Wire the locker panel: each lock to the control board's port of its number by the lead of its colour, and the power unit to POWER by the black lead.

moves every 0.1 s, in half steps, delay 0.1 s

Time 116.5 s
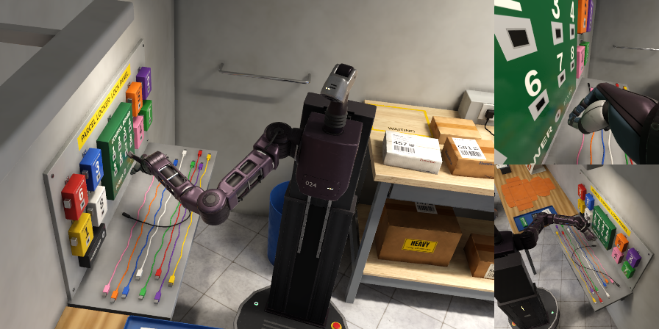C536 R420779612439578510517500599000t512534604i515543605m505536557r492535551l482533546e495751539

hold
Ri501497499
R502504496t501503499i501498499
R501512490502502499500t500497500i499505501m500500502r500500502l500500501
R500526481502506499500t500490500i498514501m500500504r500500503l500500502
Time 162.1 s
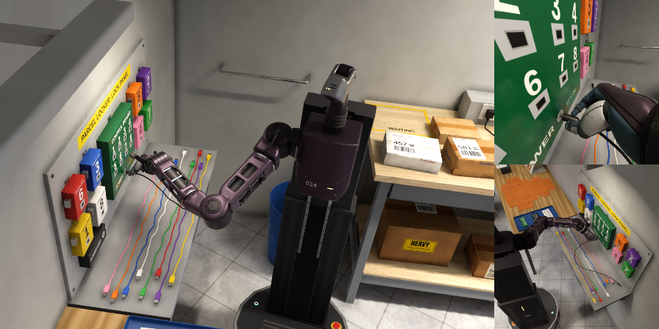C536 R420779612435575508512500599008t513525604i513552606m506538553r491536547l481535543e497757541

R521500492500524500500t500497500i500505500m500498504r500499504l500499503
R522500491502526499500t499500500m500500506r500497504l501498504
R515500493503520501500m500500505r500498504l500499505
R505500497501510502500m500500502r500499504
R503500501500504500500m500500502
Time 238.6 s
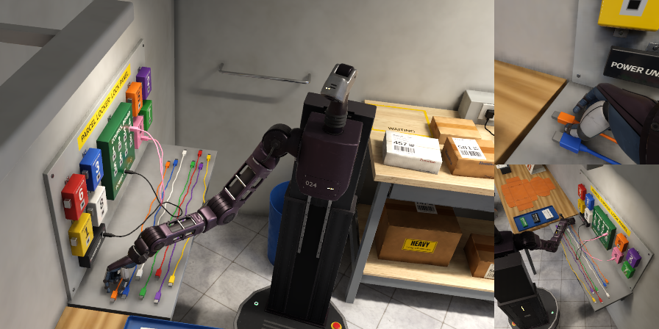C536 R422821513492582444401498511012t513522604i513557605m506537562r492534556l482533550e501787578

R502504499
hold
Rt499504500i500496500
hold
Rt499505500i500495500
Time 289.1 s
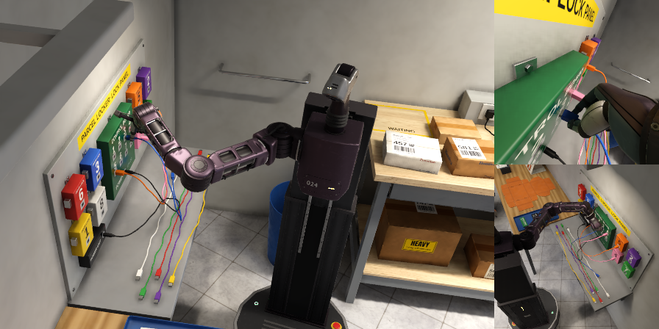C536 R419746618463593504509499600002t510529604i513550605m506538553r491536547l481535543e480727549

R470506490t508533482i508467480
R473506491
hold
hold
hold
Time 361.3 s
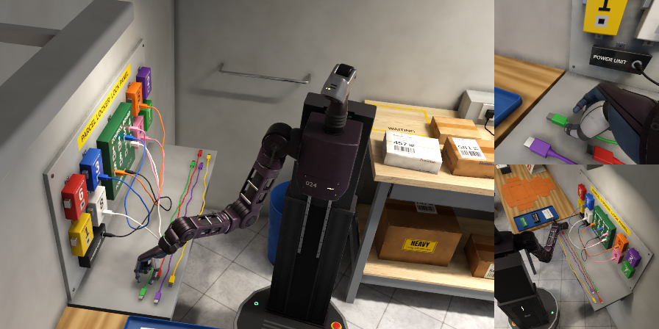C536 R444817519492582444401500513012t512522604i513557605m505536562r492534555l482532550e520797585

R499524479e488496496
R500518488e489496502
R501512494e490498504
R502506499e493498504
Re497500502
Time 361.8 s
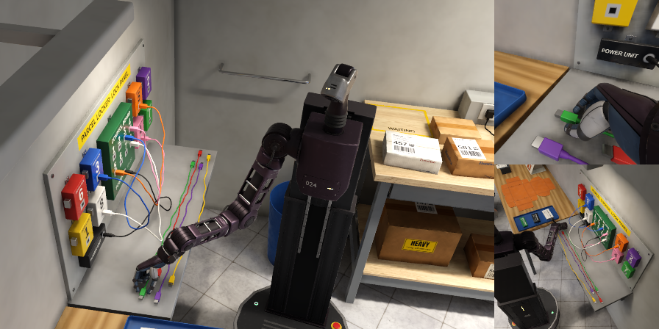C536 R444821516492582444401500514012t513522604i513557605m505536562r492534555l482532550e518797586

R502502499
Rt499504500i500496500
hold
Rt499504500i500496500
Rt499504500i500495500
Rt498504500
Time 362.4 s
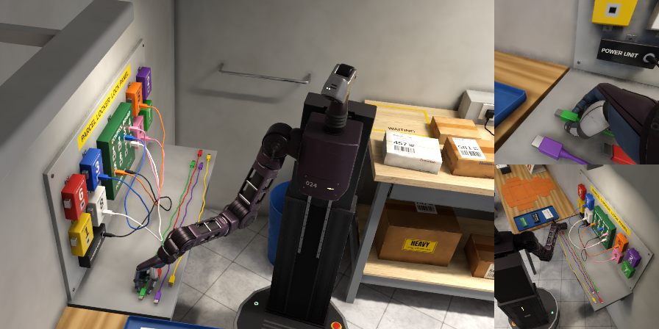C536 R444821516492582444401500514007t514525605i513553605m505536562r492534555l482532550e518797586

Rt498505500i500495500
Rt499503499i501497499
Rt499508497i501492497m500500498r500500499l500501499
Rt500513495i502488495m500500497r500500497l501500498
Rt500515495i502487495l501500498
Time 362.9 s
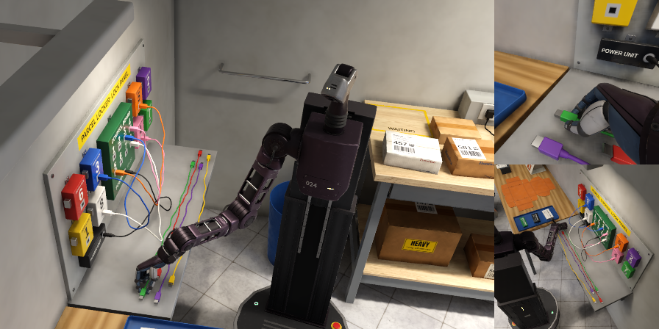C536 R444821516492582444401500514004t514526605i513550605m505536562r492534555l482533549e518797586

Rm500500497r500500498l501500498
Rt500514496r500500498l500500498
Rm500500497r500500498l500500498
R500492500r500500498l500500498
R500482500
R503464501501502502500t500512496i502490497m500500497r500500498l500501498
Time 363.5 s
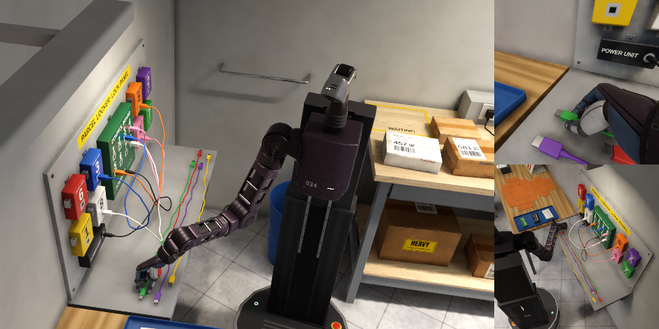C536 R444820516492582444401500514003t514527604i513550605m505537557r492534551l482533545e518797585

R504450502501504502500t500507497i501494498r500501498
R507438507501508506500t500506498i501495498
R509430511501512513500m500501500l500501500
R512426516503518520500i501494498r500501500e514504492
R517426520502524522500t500508498i501492498e519504488
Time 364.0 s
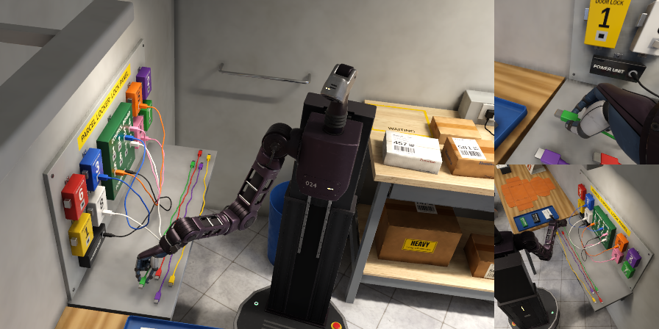C536 R444806518483582446402493521004t514527604i513551605m505537554r492534549l482534544e519797583

R518428522501528525500t501509497i501491497m500500499r500501499
R518428524504528528500t501511497i501489497l500501499
R518428524504528528500t501512496i502488496
R518428524504530528500t501513496i502487495m500500499e531500467
R518428524503530527500r500501499e546498453
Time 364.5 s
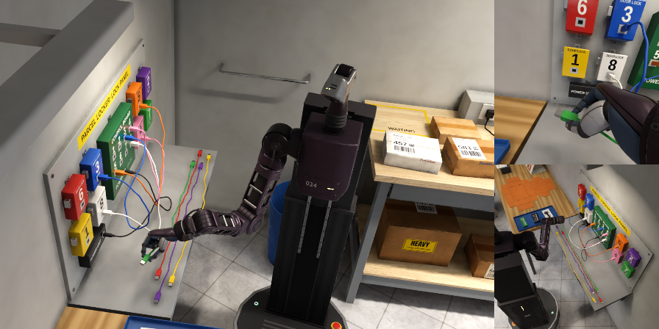C536 R447787525452576456415471543004t514528604i513550605m505537554r492536548l482535543e526798578

R517430527503530527500e552494447
R516436542500530526500e542496465
R516442556499532524500
R515448573497534521500
R513452586493534519500e497506518
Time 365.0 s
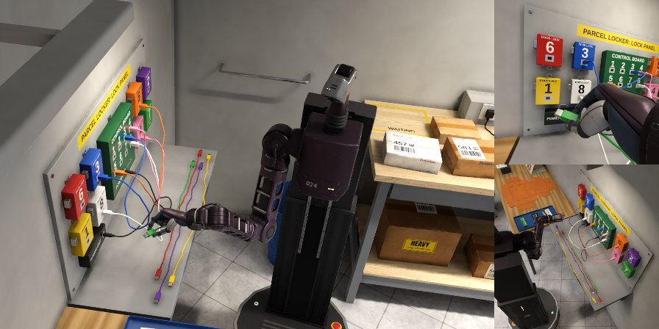C536 R450770536427562473438454564004t514528604i513550605m505537553r492536547l482535543e536797570

R515454592492534517500e493506526
R515456596490536518500e494504520
R515456599490536518500e506502506
R514458598492536517500e503500498
R511460597490534514500e492498498
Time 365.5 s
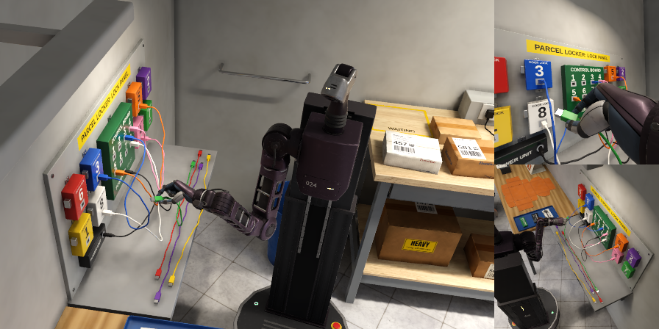C536 R453758562413549494468453582004t514528604i513550605m505537553r492536547l482535543e536798574

R507466595489534509500e486496490
R497478589487530501500e483490473
R488490583484526493500e482482452
R481504575481522484500e475472433
R473514571477520479500e461460423
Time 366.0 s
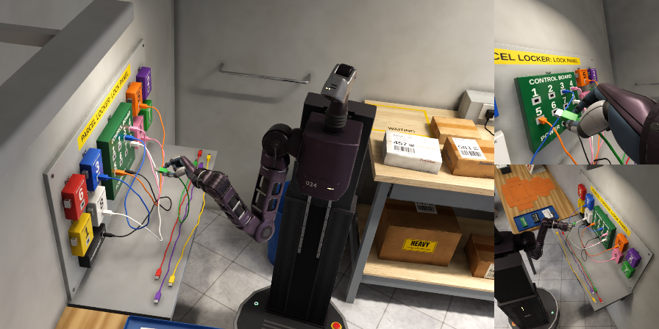C536 R452752586413548511492463593004t514528604i513550605m505537553r492536547l482535543e531795565

R470520568477518474500e446450425
R467522568476518473500e432442432
R468522569476518473500e420432439
R468522569476516473500t502513496i502488496e412422449
R467522568477514474500e409416460
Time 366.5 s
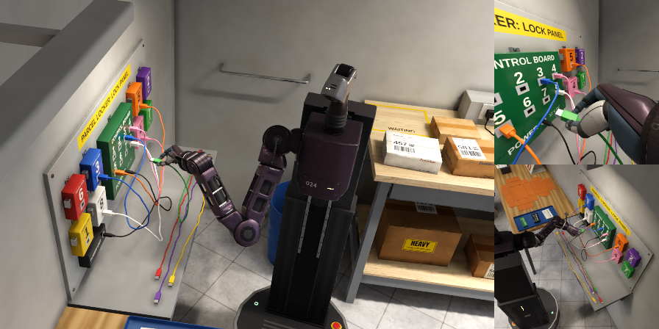C536 R445758604428569512502484599004t514528604i513550605m505537553r492536547l482535543e514779549

R465520562478514476500e410412473
R461516550481512481500e419418487
R456510539486508485500e431430498
R455506526492506491500e449442501
R457502515e466452498
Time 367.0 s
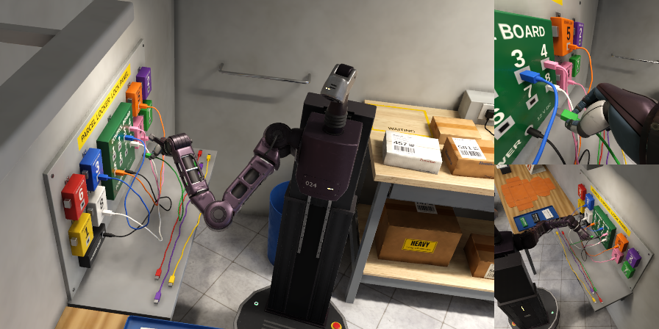C536 R435763617443582506510499599003t515528604i513550605m505537553r492536547l482535543e495760545

R466498507t500510497i502489496e477464498
R476498503t500506498i501493498e486476500
R487498501t500505499i501494499m500500501r500500501l500499501e491488501
R496498500t499505498i501494498r500499501
R500498500i501493498m500500502
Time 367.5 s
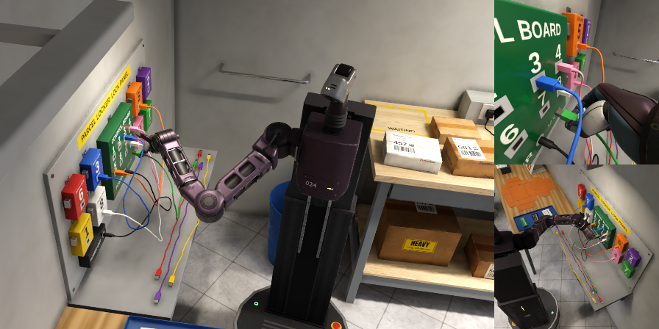C536 R427763618443582506511500599004t515527604i513551606m505537553r492536548l482535543e491754545

Rt499507499r500499501
hold
hold
hold
R496498500502498496500t500509497i502491497l501500501
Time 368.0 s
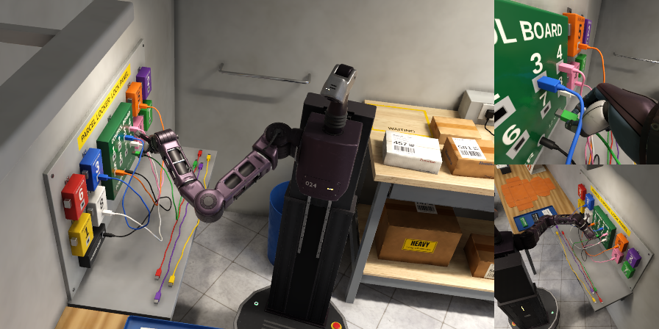C536 R427763618443582507511500599004t514527605i513551605m505537555r492535549l481534544e491754545

R488498500505498492500t500510497i502490497m500500499l501500500
R482498502506500491500r499501499
R479498501506500491500l500501499
R479498501m500500499
R484498501
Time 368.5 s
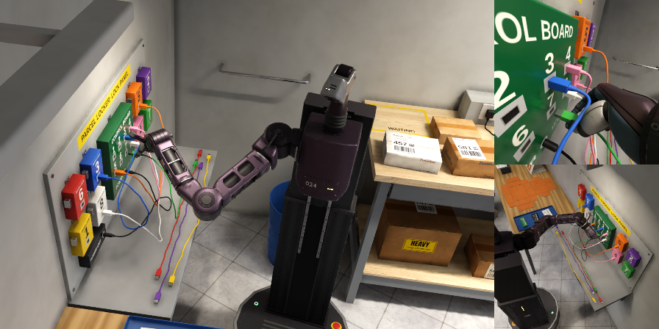C536 R423763618449585510510495599004t513528605i514551606m505537554r491536548l482535543e489754547

R489498502
R493498500
Rt501512496i502487496r500500499
R496500500t502514495i502485495
Rt502516495i502483494
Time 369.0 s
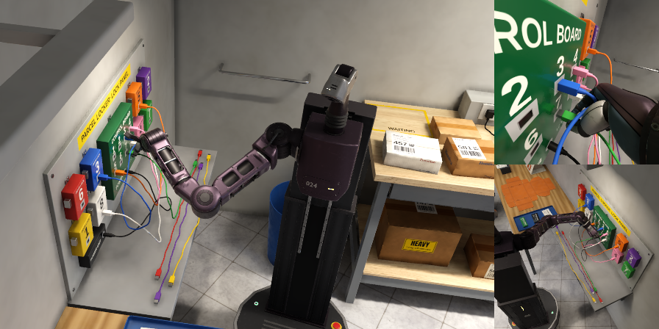C536 R421763618449585510510494599003t512528604i514551606m505537553r491536547l482535543e488753548

Rt502517494i503481493
Rt503519492i504479491
Rt503520492i504478490
hold
hold
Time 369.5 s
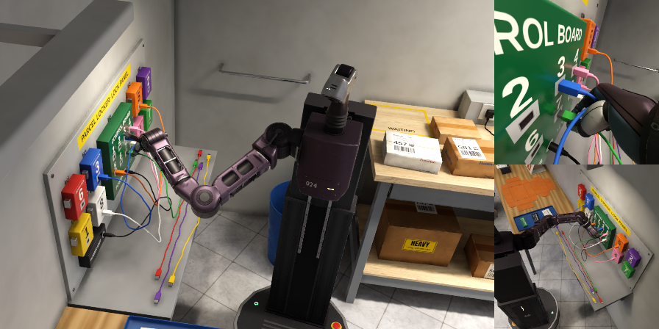C536 R421763618449585510510494599003t512529604i513550606m505537553r491536547l482535543e488753548

hold
Rt504525490i505474488
R496500498t506536480i508464477
R492500498t507540475i509460472
R486500497t507540474i510460471
R482502497
R478502495i510458470
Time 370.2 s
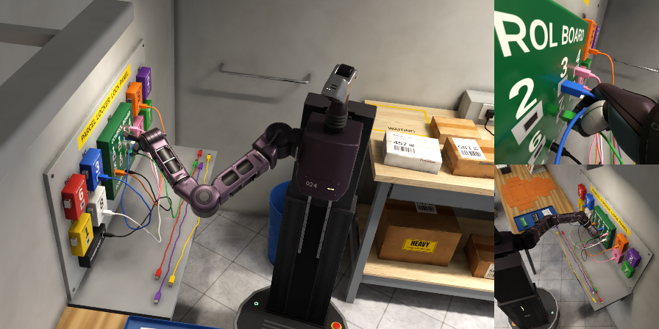C536 R419763618449585510511494599000t510533603i513553606m505537553r491536547l482535543e487753549

R472504494
R468504494
R466504495t512533478
R469506496
R472506496500496500500
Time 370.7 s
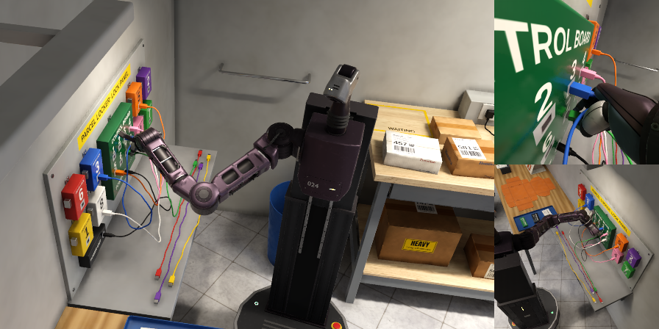C536 R417762617449585510512495599000t504537601i512556606m505537553r491536547l482535543e485752550

hold
hold
R483508496499496503500t514529483i510456474
R492508495497496507500t511513495i505471488m500501503r500500502l500500501
R498508497t509493502i501492497m500499508r501497505l500499503
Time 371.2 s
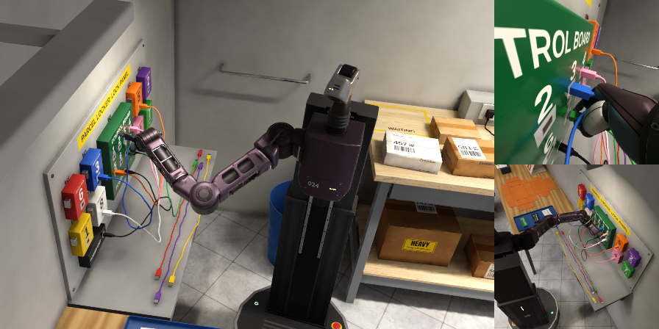C536 R417762618446584509512497599000t504536601i512556606m505538554r491536548l482535543e486752550

R505508497498496501500t509486504i500501499m500500506r500499504l501498504
R516506499498496501500t508486503m500500503r500499503l500499503
R530504503498498504500t505489502m500500502r500500502
R537502503498500504500t503493501m500500502l500500501
R534498505498500504500r500500502l500500501
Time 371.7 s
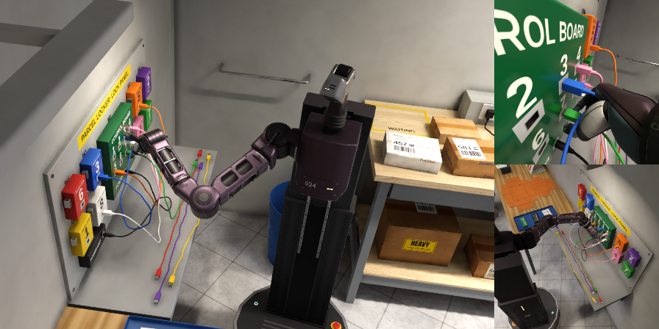C536 R421764618444583507510499599015t515519605i512557605m506537561r492534553l482534547e489754547

R522498505t499500500m500500501l500500501
Rt498503499m500500501r500500502l500500501
Rt498504499
Rl501499502
hold
hold
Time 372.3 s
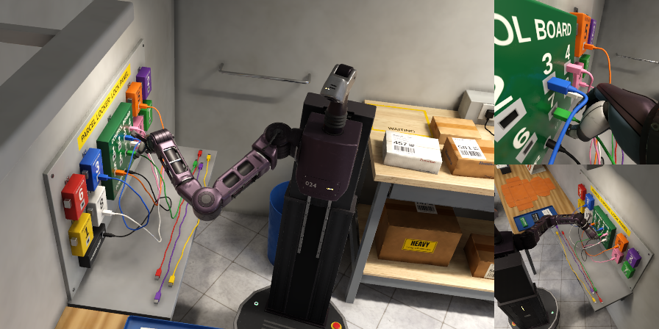C536 R423764618443582506510499600013t513521604i512557605m506537562r492534555l482533550e489754546

R502500499t499504500i500495500
hold
Rt500504500i501495500
R502498499t500504500i501495500
Ri500495500
Rt500504500i500495500
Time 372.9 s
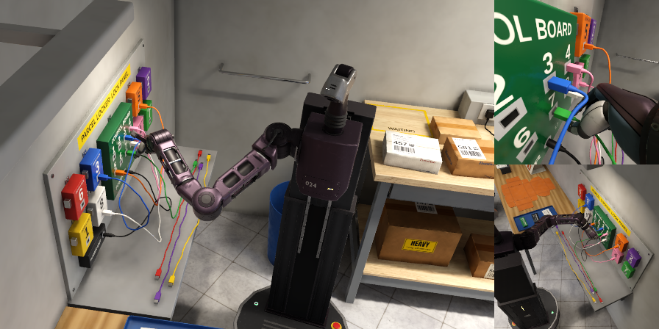C536 R423764618443582506510499600004t513527604i513550606m506537562r492534555l482533550e490754546

Rt500504500i500498500
Rt500504500i500500499
Rt500505500
Rt501506498i502491497l500500499
Rt502510496i503485495m500500497r500500497l500500498
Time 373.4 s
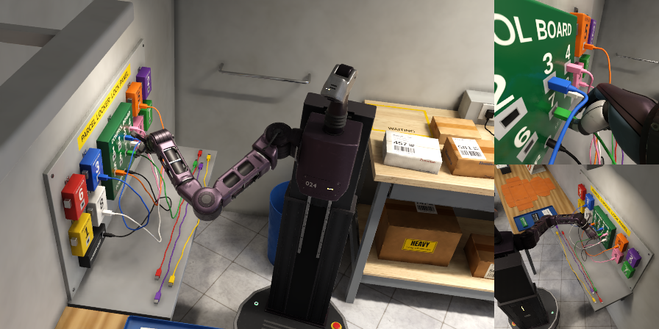C536 R423764618443582506510499600000t512531605i513549605m506537562r492534555l482533550e490754546

Ri502486496
R497500499t502512495i502486495l501500498
R490500499t501515494i502484493m500500497r500500498l501500498
R483502499t502517493i503482492r500500498
R476504499t502519492i502479490m500500497r500500498l500500498
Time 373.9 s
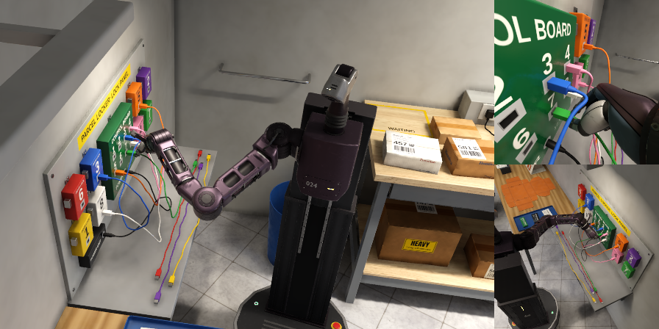C536 R423764619444582506511500599000t513531604i517545605m506537558r492534552l483533547e489754547

R471504495t502521490i501478488m500500497r500500498l500500498
R471504492t504523490i504477488r500500498
R471506492i505477488m500500498r500500498l500501498
R470506490m500500498r500501498
R469506489
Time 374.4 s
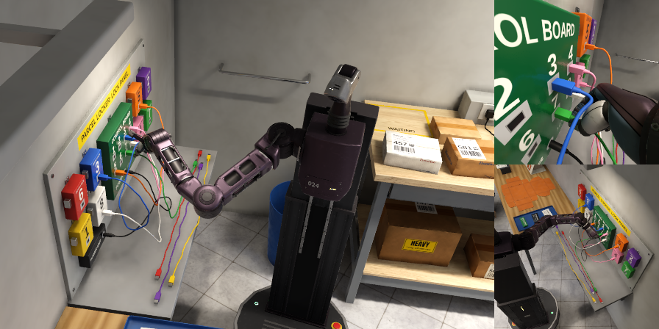C536 R422764618444582507511499599000t510532603i514546605m506537554r492534548l482534544e488753548

R469506489
hold
Ri505474487m500501499r499501499l500501499
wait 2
R477506493t505518492i505476489m500500501
R485502495t503507497i502488495m500498503r500499503l500500501
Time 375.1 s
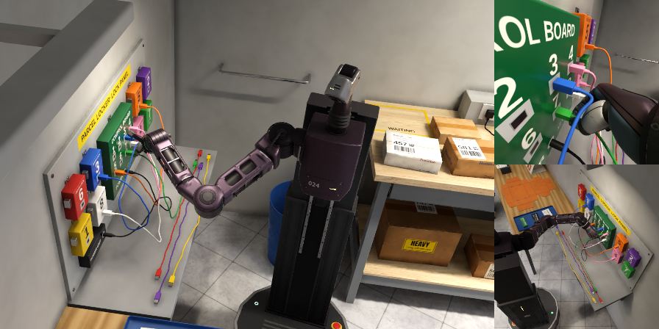C536 R422764618444582507512500599000t510534603i513548606m506538553r491535547l482535543e488753547

R500494496t502493501i500503499m500499505r500499507l501498505
R517482497t502489501i499509499m500499505l500499504
R536466497t502488501i500509499
R550452497t501493501i500507500r500500502l500500501e509468473
R553442495i500502500m500500502l500500501e507450470
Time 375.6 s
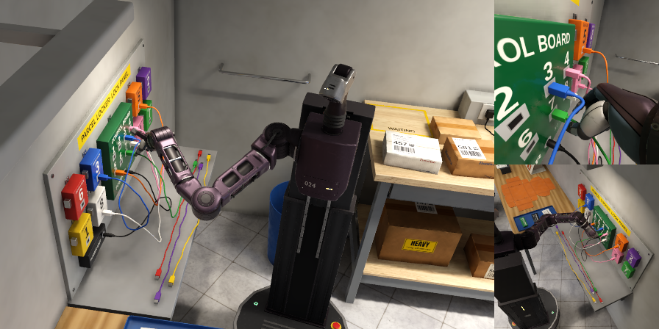C536 R427758617443582506510499600012t513522604i513557605m506536559r491534554l482534547e490750543

R547440496r500500501l500500501e503450475
R547448496r500500501l500500501e505454478
R555456494m499500502e516450469
R568468493l501500501e525460468
R580482495501498497500m500500502e525482475
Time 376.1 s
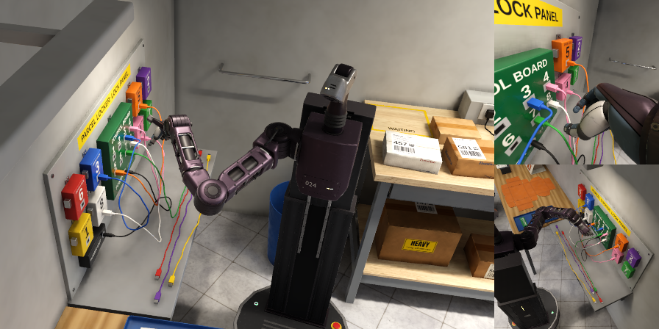C536 R441746616443582506510500600013t513522605i513557605m505536561r491534555l482533549e494738535

R575496503504496491500
R563508510506492482500l500499501
R542518519509486476500
R526522526511482472500
R516524533511482469500e477484516
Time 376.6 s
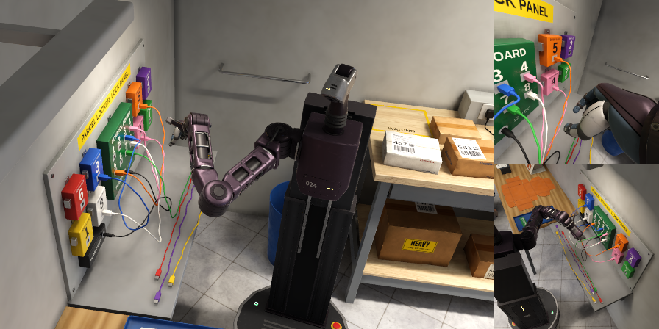C536 R455748619456590506499493600013t513522605i513557605m506536562r491534556l482533550e495738535

R514526534510482468500e476478518
R513528532510480468500e477492516
R512526530512480467500e477510524
R510526531512480467500
R510526531512480467500
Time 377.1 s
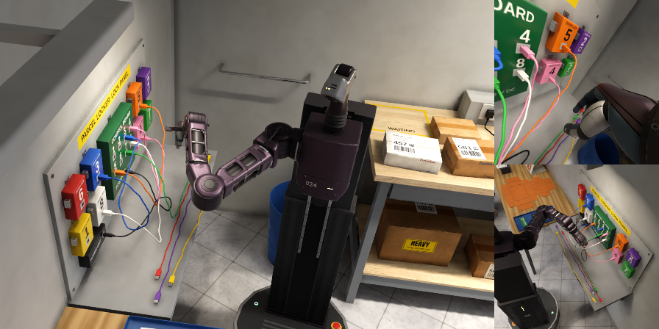C536 R458756628483598511479486597013t513522605i513557605m506536562r491534556l482533550e489737540

R511528533512480467500
R511528533513480468500
R514528534511480469500
R515528535513478471500
R520532539512476474500
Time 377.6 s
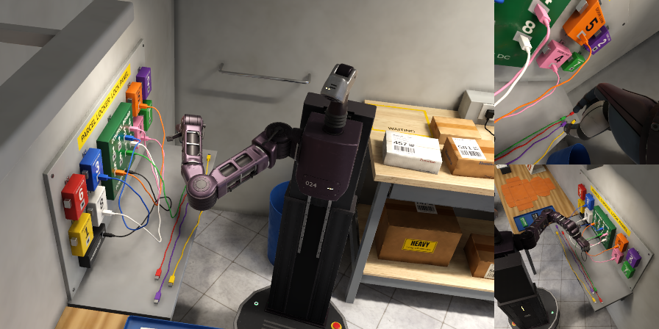C536 R462763637508597521457485589013t513522605i513557605m506536562r491534556l482533550e485743546

R525534544512474474500
R527534547513472475500
R529536550514470477500
R530538552512470478500
R532538551512470478500e498558550
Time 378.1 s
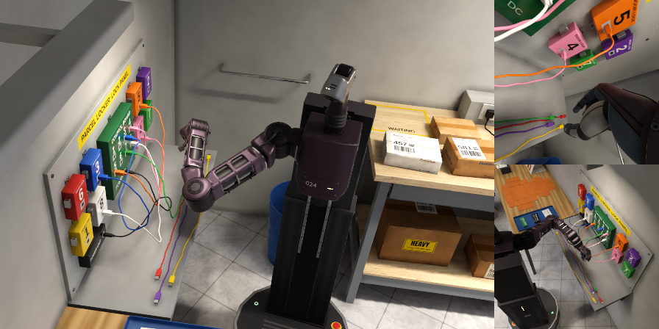C536 R469773650522591536433487573013t513522605i513557605m506536562r491534556l482533550e482754556

R532538551512468478500e504562552
R532538551512468478500e509560553
R531538549512468478500
R531538549514468477500
R526540550514470477500
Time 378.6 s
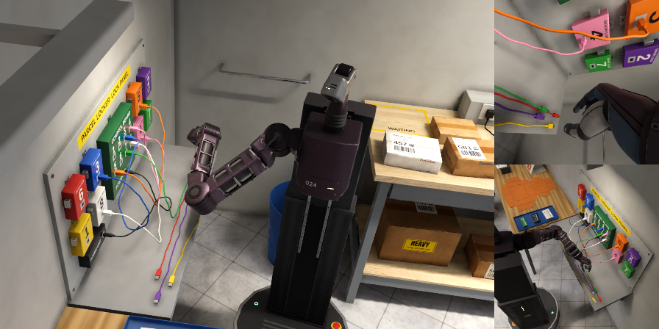C536 R476783664526581553413496550013t513522605i513557605m506536562r491534556l482533550e485769570

R518542548512470478500
R501548547513470480500
R481554545517468482500e550560542
R463562539517470485500e554556537
R455564533515474486500
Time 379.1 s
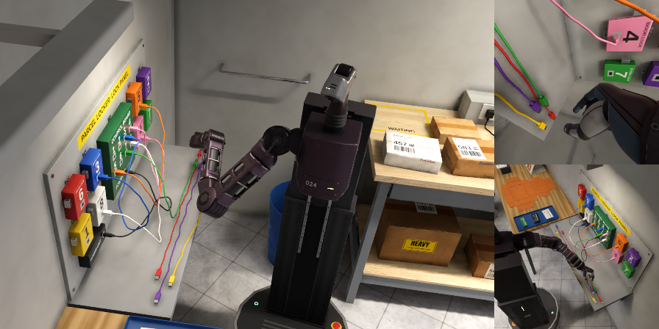C536 R474796677523568570403507525013t513522605i513557605m506536562r491534556l482533550e496784581

R457562522513480490500
R467558516510484494500
R481546507
R493532500
R498516497
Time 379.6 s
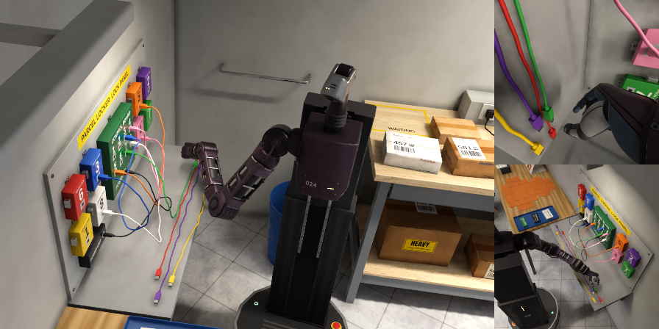C536 R467809681519562576402511515013t513522605i513557605m506536562r491534556l482533550e503790585

R501506497
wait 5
R501498497
hold
R501498497
hold
hold
R499508503499500498500
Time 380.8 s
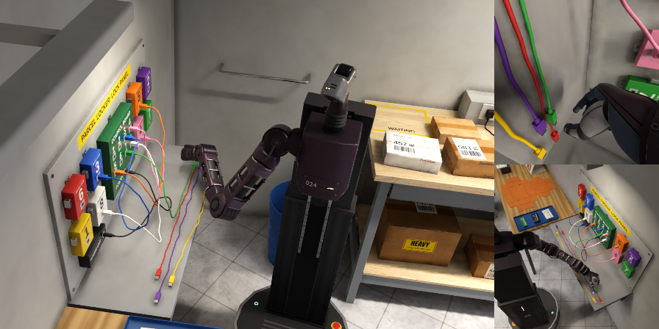C536 R467810681518562576402511515013t513522605i513557605m506536562r491534556l482533550e503790585

R499518506497500495500
R499528510496500493500
R498534513494502494500
R502534511495502496500e508506521
R503528505e518512517
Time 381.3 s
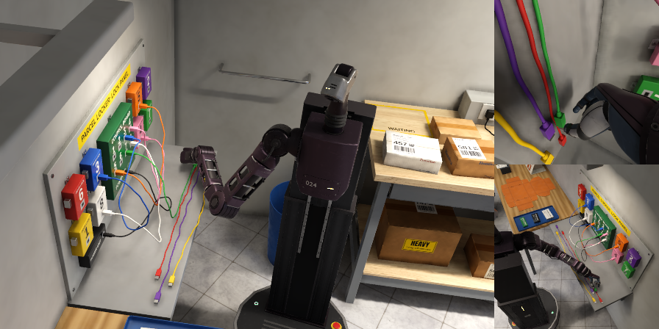C536 R466818684522564574402516515013t513522605i513557605m506536562r491534556l482533550e503790589

R506520501499500498500e520514513
R504512500e518510510
R504506500
R502502499
hold
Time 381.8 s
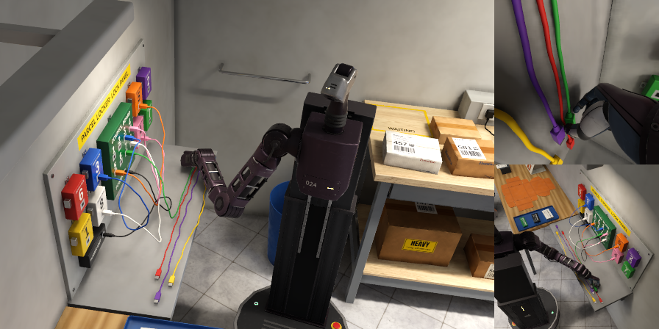C536 R467821684523564573403517515013t513522605i513557605m506536562r491534556l482533550e507792591

Rt500506500i500497501
hold
Rt500506500i500496500
Rt499506500i500493500
Rt499506500
